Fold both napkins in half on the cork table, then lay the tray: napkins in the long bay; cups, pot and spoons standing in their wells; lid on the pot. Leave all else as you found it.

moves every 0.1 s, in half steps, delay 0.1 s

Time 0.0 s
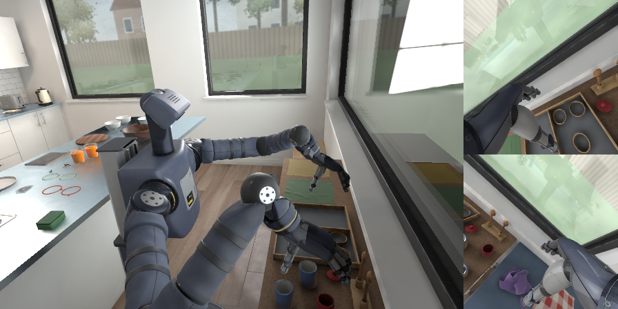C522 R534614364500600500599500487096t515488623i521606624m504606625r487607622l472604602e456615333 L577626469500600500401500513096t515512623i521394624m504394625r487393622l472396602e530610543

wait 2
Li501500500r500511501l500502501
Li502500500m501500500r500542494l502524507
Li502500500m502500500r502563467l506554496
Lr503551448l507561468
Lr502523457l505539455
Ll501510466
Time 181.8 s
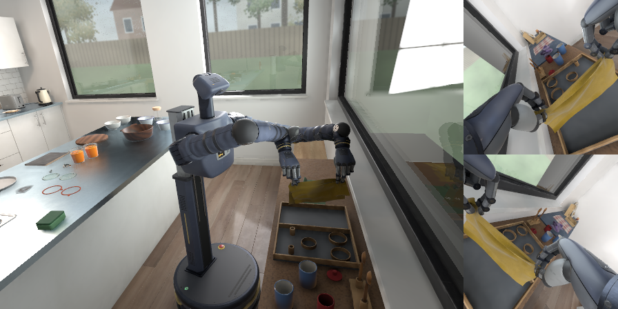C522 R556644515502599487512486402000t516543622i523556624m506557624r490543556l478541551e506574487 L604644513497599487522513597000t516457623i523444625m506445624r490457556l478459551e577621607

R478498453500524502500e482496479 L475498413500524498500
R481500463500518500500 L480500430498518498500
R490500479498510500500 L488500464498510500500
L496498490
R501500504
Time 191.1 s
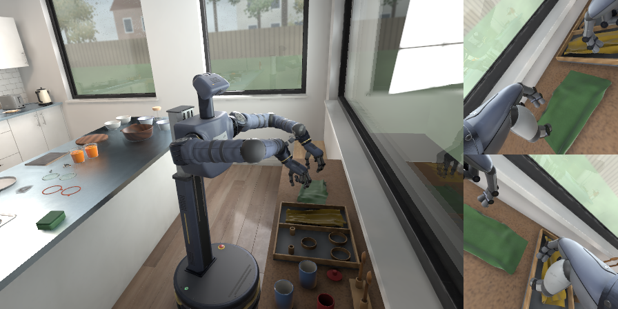C522 R571665549500600499592500462042t515518624i524575625m506576625r490540566l479539560e513594488 L599665592500600499427501568042t515482624i524424626m507425625r490460566l479461559e555620684

R536542543499464496500 L473542557500462498500
R531544539499468496500 L475544547500468498500
R525536530501476496500 L480536538500476498500
R513522518502486498500 L489520520500486500500
L495508505
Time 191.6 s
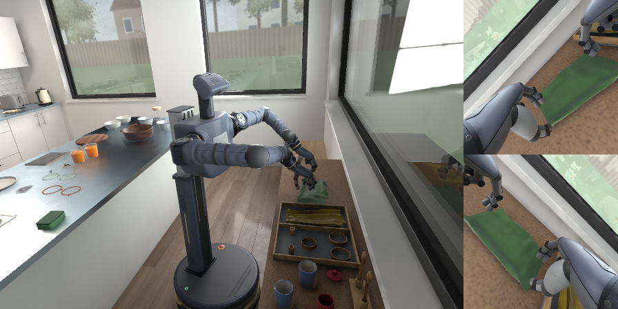C522 R579675559502600500599498489042t515518624i524575625m506576625r490540566l479539560e516602493 L593675605502600499410503544042t515482624i524424626m507425625r490460566l479461559e546612693

L500502500500500500500
L500500500
hold
R498502500500502500500e500514498 L500502500500502500500
R484520503500512500500e500542500 L503518495500510500500e502500500
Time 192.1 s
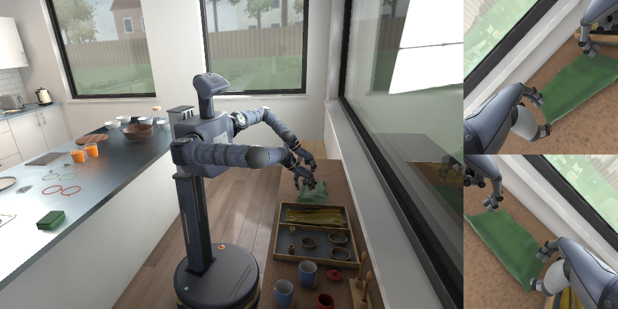C522 R579675559503600500599497490042t515518624i524575625m506576625r490540566l479539560e516602493 L593675605502600499410502544042t515482624i524424626m507425625r490460566l479461559e546612693

R470538505500520502500e498568502 L507538493500518502500e505512495
R479546506500516502500e497572505 L507546495500516502500
R492544503500506500500 L502544498500506500500
R498536500 L500536500
R498530498 L498530500
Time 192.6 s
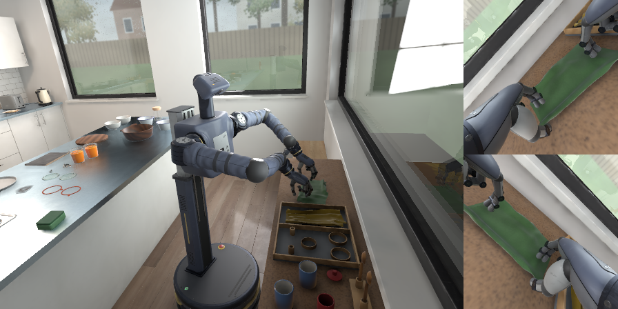C522 R575685560502600500598498480042t515518624i524575625m506576625r490540566l479539560e516616494 L594685604501600499415502553042t515482624i524424626m507425625r490460566l479461559e547615692

R500522500 L498522500
R500516500e496522501 L500514498
R500508500e496518499 L500508500
R500508500t501502500i500498500m500498500 Lt500499500i500501500
Rt501506499i499498500r500500499l500500499 Lt501493499i500504499m499503499r500500499
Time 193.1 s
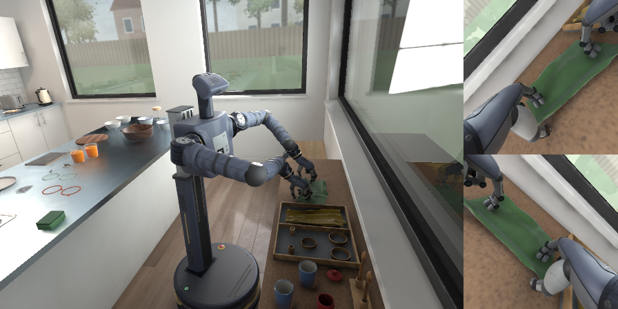C522 R575688560502600500598498480042t515519624i524575625m506576625r490540566l479539560e515621494 L594688604502600499415502553043t514482624i524424626m507425625r490460566l479461559e548617691

Rt501514498i499495500m500494499r500500497l501500498 Lt502485498i499508499m499507499r500500497l500500498
Rt502524494i499491498m500490497l501500497 L500508502500500498500t503475494i499512498m499511497
R502508500500500498500t503526493i499489498m500489497r500500497 Lt503472493i499511498m500511497r500500497l501500497
Rt503524492i499487497m500487497r500500497l501500497 Lt503470490i499512497m500511496r500500497
R498504498500500498500t502517493i499487497m500489497 L500504500498500498500t502481493i499512497m500511497r500500497l501500498
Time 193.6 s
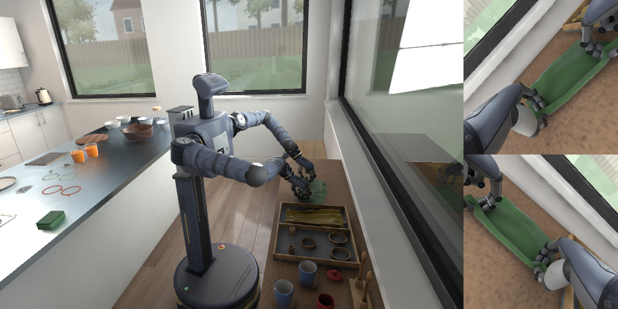C522 R576689560503600500598497480007t517543619i523566623m506564622r490540563l479539557e515622494 L594689604502600499415503553006t517458619i523437623m506437622r490460563l479461557e547617691

Rt501512496i499489498m500491498r500500497l501501498 L498504502497500496500t501489496i499511497m500509498r500500497l500500498
R496502501498500498500i499488497m499492498r500500497l500500498 Lr500500497l500500498
R498504500497500496500t500510496i499488497m499492498l500500498 L498504500500500498500t500491497i499512497m500507498l500500498
Rt500508497i499489497m500493498r499501497l500500498 L498504500500500498500t500493498i499511497m500506498r500499498l500499498
Rt499503500i499493499m500495499l500501498 Lt499498500i499508498m500504499l500499498
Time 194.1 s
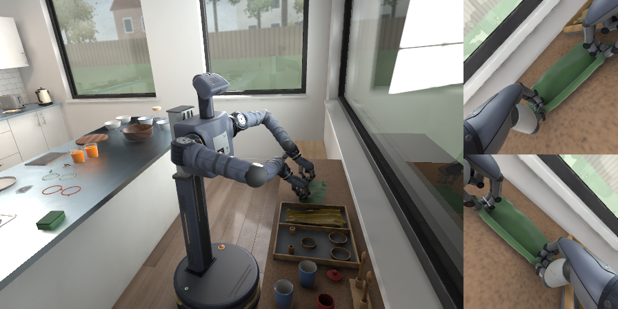C522 R575689560506600499598493480000t518548618i523561624m505559623r491540559l479539553e515622494 L594689604505600497415506553000t518452618i523439624m506443622r491460559l479460553e547616692

R500504498500500500500t499499502i499495499m500497500 Lt498502502i499507499m499503500r499499498
Rt498496503i499496500m500499500r500501499l500501499 Lt498505503i500505499m499501501r499499499l500499499
Rt498495502l500501499 Lt498507504i500503500m500500501l500499499
Rt499496502i500498500m500501501r500502500l500501500 Lt498506503m500499501r500498500
Rt499496502r500501501l500500501 Lt499505502i500501500r500499501l500500501
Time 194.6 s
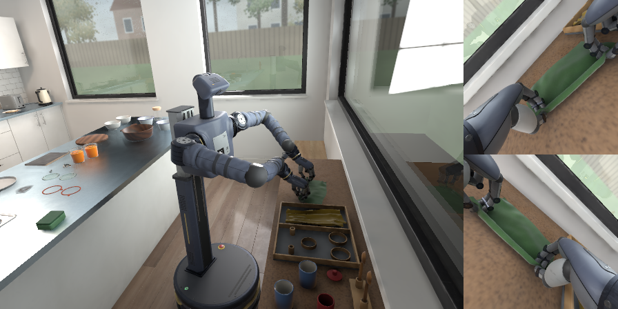C522 R576689560507600499598493480001t516542622i523560625m506558623r490542557l478541551e515622494 L594689604506600496415507553001t516459622i523441625m506443624r490459557l478459551e547616692

Rt499496501i500499500m500502501r500500502l500500502 Li500501500m500499501r500500502l501501502
Rt499497501r500499503l501499503 Lt499504501r500501503l501501503
Rt500498501m501500500r500499504l501499503 L498504502500500500500t499503501r500501503l501501503
R498502500500500498500t500503499i500497499m500498499r500499502 L498502502499500496500t500498500i500503500m500501500
R496500501499500494500t500506498i500495499m500496499r500500499l500501499 L498500502497500494500t500495499i499505499m500503499r500499499l500500499
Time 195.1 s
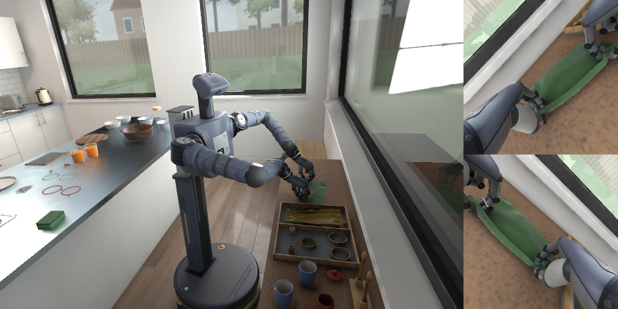C522 R576689560507600499598493480003t516541623i523560625m506559624r490541561l479540555e515622494 L594689604506600496415508553003t516460623i523442625m506442624r490459560l479460555e547616692

R496498499498500490500r500500497l500501498 L498498502495500493500t500494499r500499497
R498496498496500490500 L498496502495500493500t500494498i499504499m500503499l500499498
R500496500t501505499m500498499r500501497l500501498 Lm500503499r500499497l500499498
R500496500m500497499 L500496500
R500490498l500501498 L500492500
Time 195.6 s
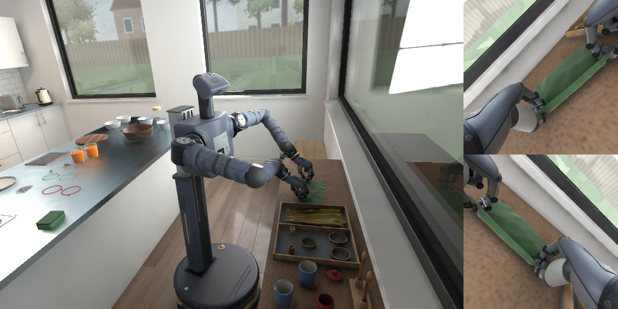C522 R575688560513599497597486480000t515543622i524558625m506557624r490542557l478541552e515622494 L594688604511599493416514552000t516458622i523444625m506445624r490458557l478459552e545614693

R500484498t501506498i499496498r499501499 L500484500l500499499
R500476500 L500474500
R500472500i499495499 L500470500
R500474500 L500474500
R500482500 L500482500
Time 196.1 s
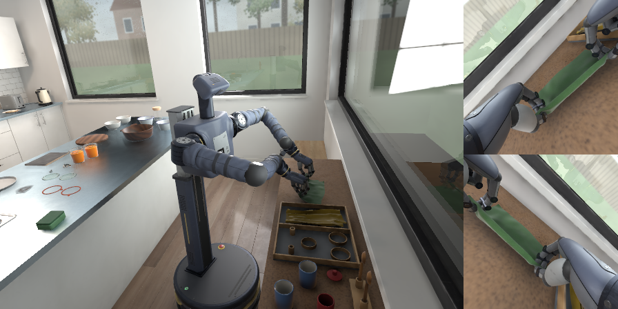C522 R575682560513599497597486480000t515543623i524557625m506557624r490543556l478542551e515619493 L594682604511599493416514552000t516458622i523444625m506445624r490457556l478458551e545611694

R498490500m500496499
Re502492502 L500496500
R500500500t501507498
Ri499495498
hold
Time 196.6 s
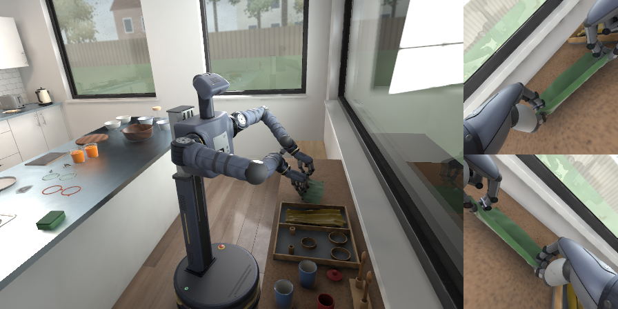C522 R575681560513599497597486480000t515542623i524557625m507556625r490543556l478542551e515618493 L594681604511599493416513552000t516458622i523444625m506445624r490457556l478458551e544611694

Rm499496498
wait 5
R513474492 L513474496
R528446485 L527446491
R537426480e500456490 L538426487
R539418477500502500500e501448492 L542418483500502500500
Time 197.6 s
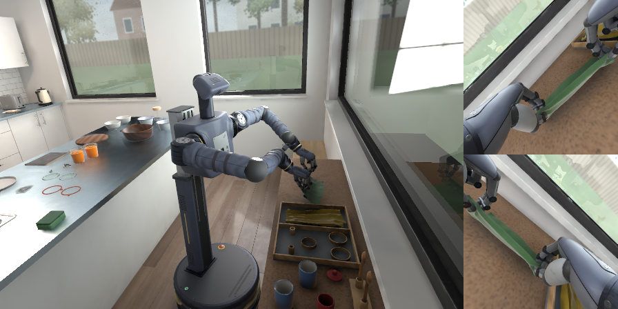C522 R579673558513599497597486480000t515542623i524557625m506556624r490543556l478542551e515615492 L598673603511599493416514552000t516458622i523444625m506445624r490457556l478458551e545610694

R530410475500508500500e501448496 L543410477500508500500
R516408473500516500500 L539410467500516500500i500504498
R492418463500526500500 L527418447500524498500
R470436454500532500500e489460484 L518432426500532498500
R456456447500536500500e483468474 L507454412502536500500i499504499
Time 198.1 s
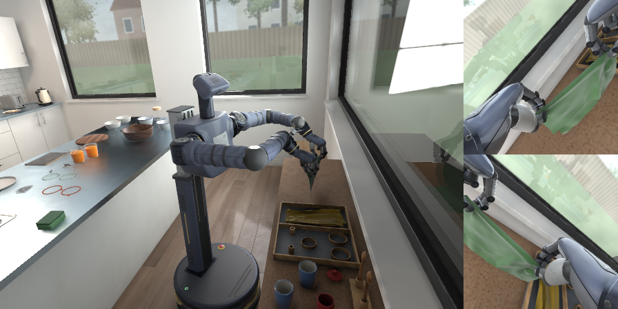C522 R583650550513599495593486466000t516542623i524557625m506556624r490543556l478542551e514602490 L607650593511599491424514564000t516458622i524444624m506445624r490457556l478458551e551615688

R450472442500538500500e483482474 L500474403500538500500
R447482440500538500500e484488476 L497484399500538500500
R450488444498538502500e484488476 L497488401500536500500
R453494447498538502500e485474482 L497492401500536498500
R457496452500536500500e484454489 L497496401500538498500
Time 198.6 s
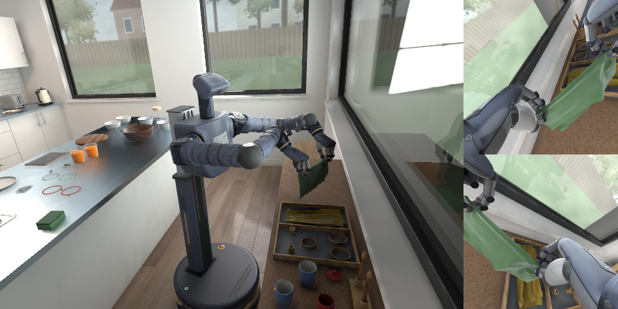C522 R569644535511599491575486436000t516542623i524557625m506556624r490543556l478542551e510597483 L607644566506599488451513586000t516458622i524444625m506445624r490457556l478458551e567625667

R464498453498538502500e485446492 L499500401500538500500
R466500455498538502500e488446502 L499500399498536500500
R468500457498538502500e486446502 L497502399498536500500
R469500459500538502500e484448503 L495502397498536498500
R471500458500538500500e485450509 L490500396500538498500
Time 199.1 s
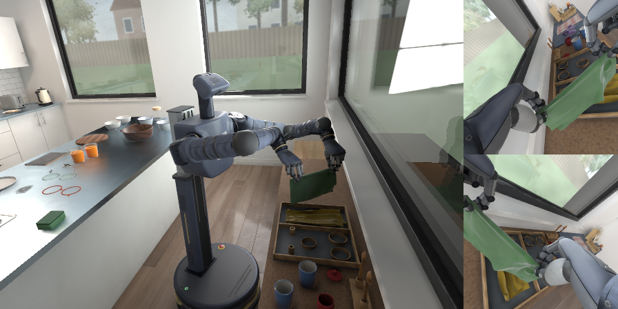C522 R559644522507599488548486414000t516542623i524557625m506556624r490543556l478542551e506583481 L606644538502599487484513598000t516458622i524444625m506445624r490457556l478458551e576628640

R475498460500538500500e487454508 L489498396500538500500
R477498459500538502500e490474502 L489500396500536500500
R479500459500536502500e490480500 L487502397498536498500
R481500459498536502500e490478504 L484500395498536498500
R483498462498536500500e494488501 L483498397500536498500
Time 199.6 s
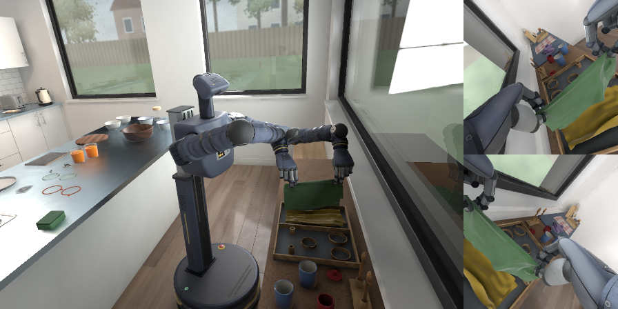C522 R553644511502599487515486402000t516542623i524557625m506556624r490543556l478542551e502574482 L602644510497599487520514597000t516458622i524444625m506445624r490457556l478458551e577624609

R487500470500530500500e495498495 L483498414500530498500
R489502473500524502500e495496497 L487502433500522500500
R493500485500516502500e499492504 L494502463500514500500
R497498496 L498500488
hold
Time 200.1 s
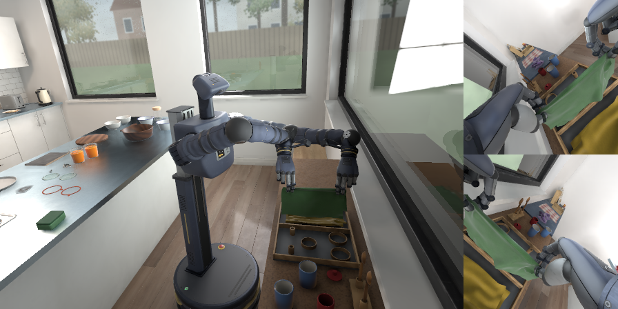C522 R550644504499599487493487401000t516542623i524557625m506555624r490543556l478542551e501571482 L598644492494599488541514590000t516458622i524444625m506445624r490457556l478458551e566610579

L505500503
hold
Rt500508497
hold
hold
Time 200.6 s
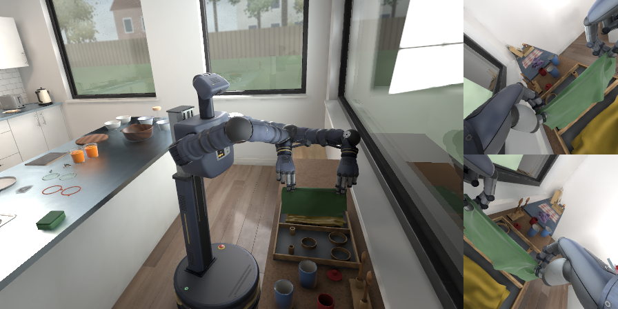C522 R550644504498599487493486401000t516542623i524557625m506555624r490543556l478542551e501571482 L598644492494599488541514590000t516458622i524444625m506445624r490457556l478458551e565610579

hold
hold
hold
hold
hold
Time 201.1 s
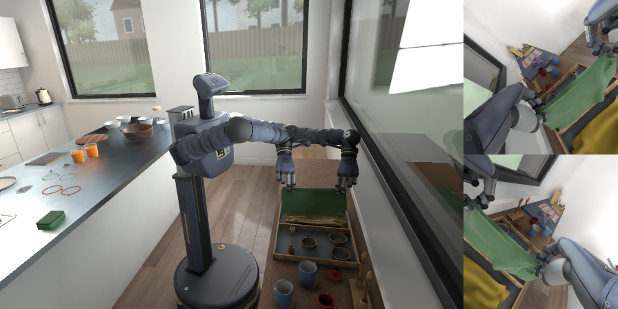C522 R550644504498599486493486401000t516542623i524557625m506555624r490543556l478542551e501571482 L598644492494599488541514590000t516458622i524444625m506445624r490457556l478458551e565610579

hold
hold
hold
hold
hold
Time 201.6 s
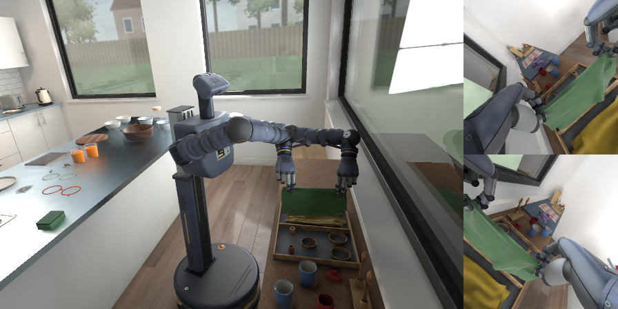C522 R550644504498599486493486401000t516542623i524557625m506555624r490543556l478542551e501571482 L598644492494599488541514590000t516458622i524444625m506445624r490457556l478458551e565610579

hold
hold
hold
hold
hold
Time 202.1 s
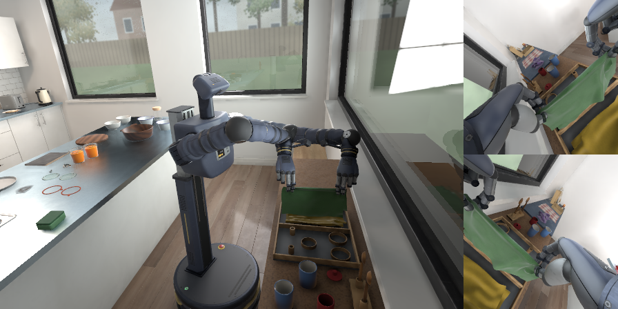C522 R550644504498599486493486401000t516542623i524557625m506555624r490543556l478542551e501571482 L598644492494599488541514590000t516458622i524444625m506445624r490457556l478458551e565610579

hold
R501522504 L503524506
R501546508 L504548510
R502566514 L507568515
R505574519502500500500 L507574519502500500500e509540527
R507572527504500499500 L509572527504500497500
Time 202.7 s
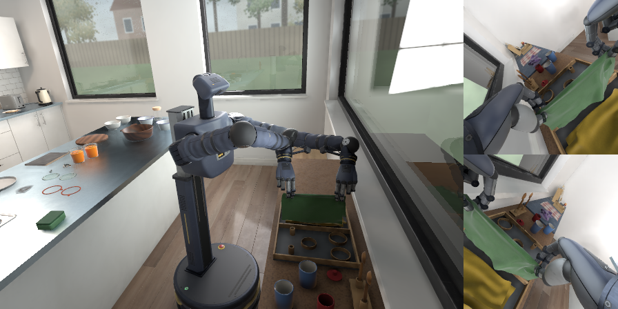C522 R551654506498599487493486401000t516542623i524557625m506555624r490543556l478542551e504576483 L599654494494599488541513590000t516458622i524444625m506445624r490457556l478458551e566616581

R506562534506500499500 L510562533506498497500
R506556537508498499500e523534518 L511558539506498497500
R508554537508500499500e521532519 L511554541508500497500
R508548537508500499500e519530519 L511548539508500497500
R508542537508500499500 L510542537506500497500
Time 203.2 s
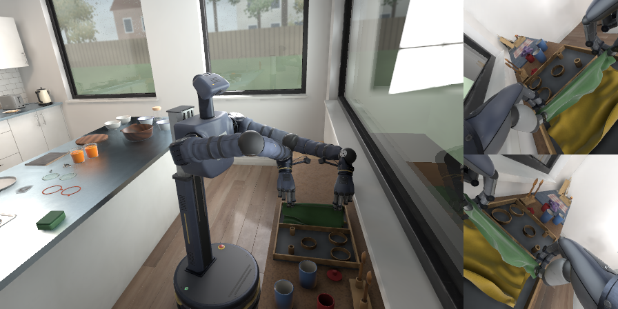C522 R553670515499600492493492401000t516542623i524557625m506555624r490543556l478542551e511587488 L601670503497600493541507591000t516458622i524444625m506445624r490457556l478458551e569625589

R506538537508500499500 L510538537506500497500
R507536539508498499500 L509536539508498499500
R508532537508498499500e512540512 L511534539508498499500
R508528533506500499500e509550507 L510530533506500497500
R503518520 L506518521
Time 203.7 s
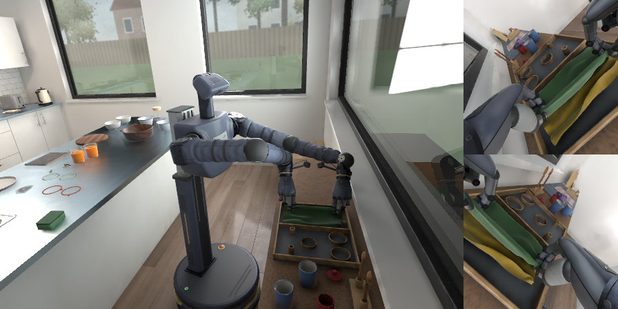C522 R555680525500600499493499400000t516542623i524557625m506555624r490543556l478542551e516595493 L603680513499600499541501591000t517458622i524444625m506445624r490457556l478458551e571631597

R499508508502500500500
hold
hold
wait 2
Rt500507497
Rt500502499i499498499m500500499r500500502l500499501 Lt499500500i499501499m500499500r500500502l500501501
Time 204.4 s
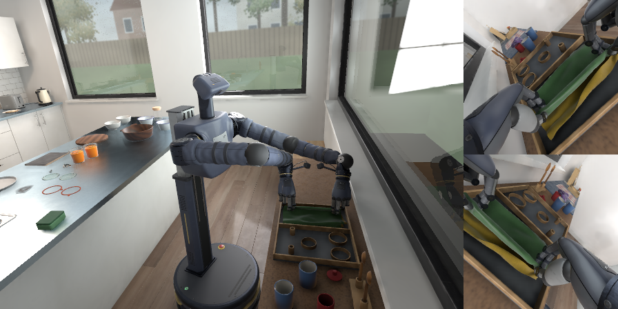C522 R556681526500600500493500400000t516542623i524557625m506555624r490543556l478542551e516600493 L604681514500600500541500591000t517458622i524444625m506445624r490457556l478458551e571632599

Rt499492501i500505500m500507501r500498506l501499503 Lt499509501i500494500m500492501r500503503l501502505
Rt499486501i500509500m500511501r500498505l501497506 Lt499515502i500490501m500488502r500501505
Rt499485501i500509500r500498507l501498507 Lt499514502i501490501r500501504
Rt500491501 Lr500500503l500500502
Rt500496500i500502500 Li500498500r500500502l500500502
Rr500500502l500500501 Lr500500502
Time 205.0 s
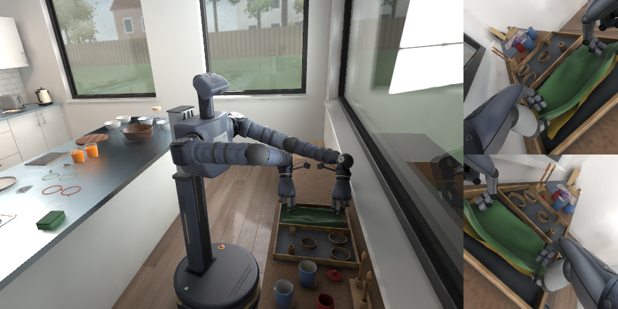C522 R556681526500600500493500400024t515528624i524567625m506566625r490540565l479539558e516600493 L604681514500600500541500591023t515472624i524434626m506434626r490459562l479460556e571632599

Lr500500502l500500502
Lr500500502
Lr500500502
Ll500501501
hold
R501498504 L501498504
R506490521e506510511 L506490521l501500500
R509476539e509522517 L508476537
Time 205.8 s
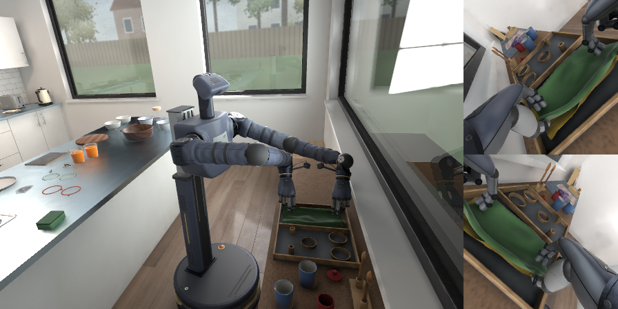C522 R556681527500600500493500400025t515527624i524567625m506566625r490540566l478539559e516600493 L604681515500600500541500591025t515474625i524433626m506433626r490459566l478461559e571632599

R508452537500498500500e503516506 L508450537
R508430521500496500500t500495500i500505500m500506500e497506492 L505430532500498500500t500503500i500497500m500496500
R512426498500486500500t500487500i500513500m500514500e494476489 L504430538502492500500t500507500i500493500m500492500
R520436484500474500500t500479500i500521500m500521500e490440490 L503440554502486500500i500493500
R523452482500470500500t500480500i500520500m500520500e485436486 L507452576500482502500
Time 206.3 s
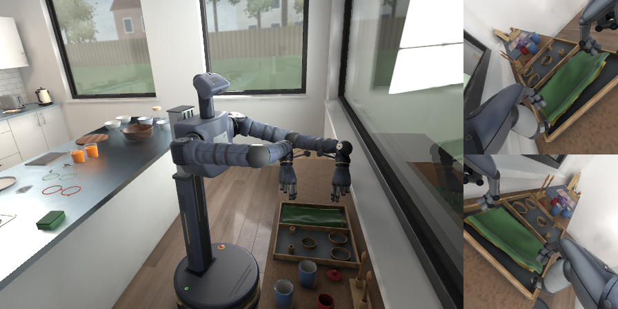C522 R558668533500600500498500400036t515522624i524572625m506572625r490540566l478539559e517601494 L606667524501600500539500592031t515476625i524430626m506430626r490459566l479461559e576628610

R523464482500470500500t500486500 L509460592498478502500
R525468478500468500500 L508464596500476502500
R526468475500466498500 L508464594500476500500
R528466473500464498500 L506462592500476500500
R528466473500464500500 L506462592500476502500
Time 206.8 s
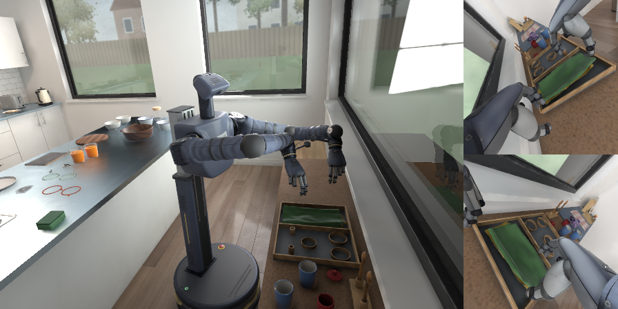C522 R565657527500600500527500404076t515501624i524592625m506592625r490540566l478539559e512589489 L608656548501600500519500598040t515480625i524426626m506425626r490459566l479461559e577628637

R526466475500464500500 L508464594502476502500
R528466475500464500500 L510464594502476502500
R528466473500464500500 L507462592500476502500e473472582
R528466473500464498500 L507464592500478500500
R526466475502464498500 L508464594500478500500
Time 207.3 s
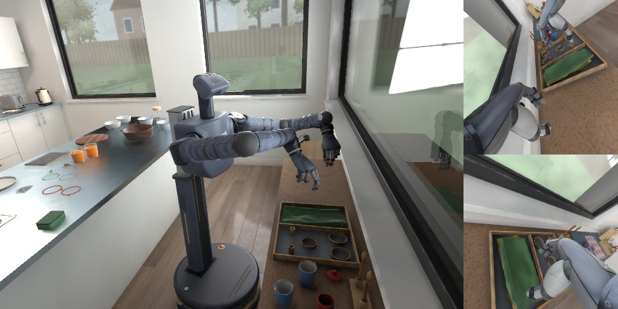C522 R573648520499600500558500419076t515501624i524592625m506592625r490540566l478539559e506584481 L610646573500600500496500600040t515480625i524426626m506425626r490459566l479461559e571623660

R526468475502464500500 L507464592500476502500
R524470476500468500500 L506466584500478502500
R521474480500474500500 L506472570502482500500
R512484488500484500500 L503484542502490500500
hold
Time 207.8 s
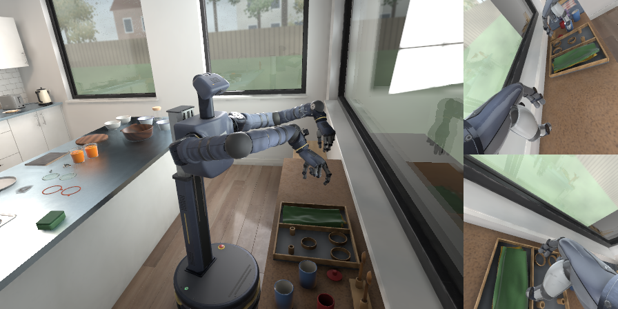C522 R580639514500600500580500441076t515501624i524592625m506592625r490540566l478539559e500583474 L612637597500600500476500597040t515480625i524426626m506425626r490459566l479461559e562616678

hold
L502500500
hold
B500500496
B500500489
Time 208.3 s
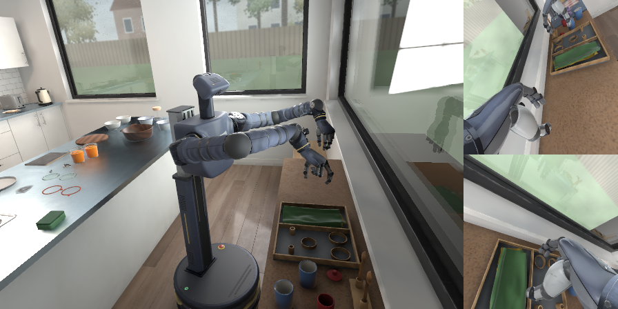C522 R580639513500600500582500443076t515501624i524592625m506592625r490540566l478539559e499583474 L613636599500600500474500597040t515480625i524426626m506425626r490459566l479461559e561615679

B500500480
R499500496 L499500496 B501500471
B501500464
L499500496 B501500457
R498500498 B501500450
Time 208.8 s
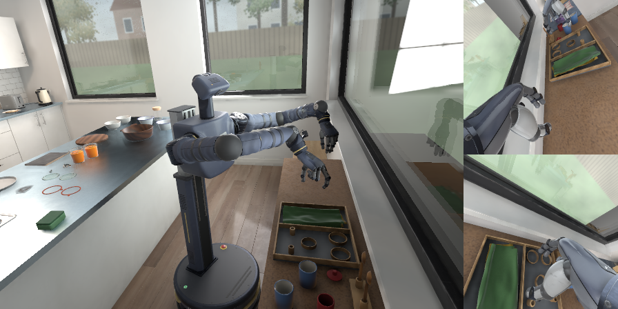C522 R574639503500600500577500436076t515501624i524592625m506592625r490540566l478539559e490583470 L613636585500600500483500598040t515480625i524426626m506425626r490459566l479461559e568615669

L498498498 B501500443
B501500438
B502500433
L500500498 B502500429
R500500498 L500500498 B501500425
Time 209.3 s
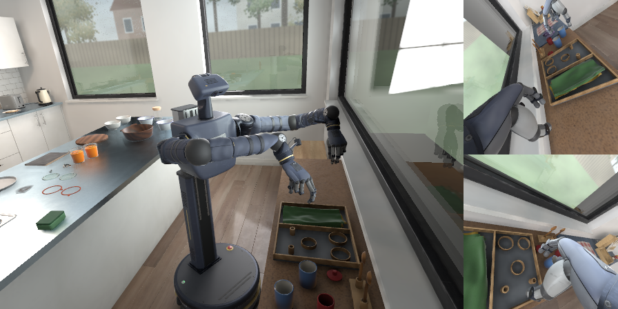C522 R553639478500600500561500421076t515501624i524592625m506592625r490540566l478539559e464583465 L610636550500600500504500600040t515480625i524426626m506425626r490459566l479461559e584615642

B501500421
B502500419
B502500418
R498500500 B502500417
B502500417
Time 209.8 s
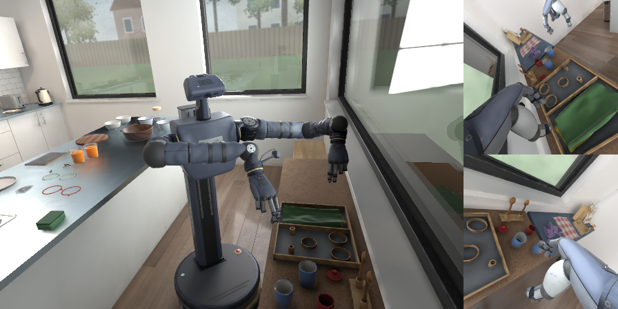C522 R518639453500600500535500406076t515501624i524592625m506592625r490540566l478539559e428583467 L593636505500600500534500594040t515480625i524426626m506425626r490459566l479461559e596615600

L498498500 B502500418
B501500420
B501500422
B502500426
B502500430
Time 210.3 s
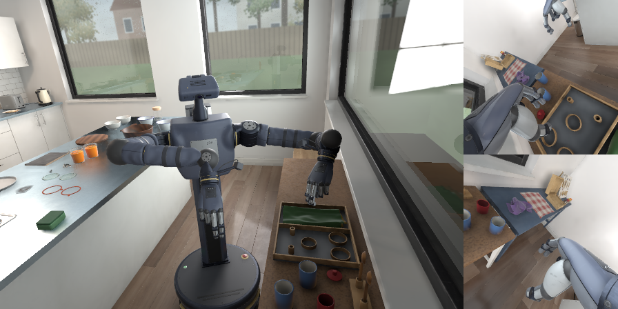C522 R475639440500600500505500400076t515501624i524592625m506592625r490540566l478539559e394583480 L562636467500600500561499580040t515480625i524426626m506425626r490459566l479461559e594616556

B501500435
B501500441
R502498502 B501500448
L502500502 B501500454
B501500461
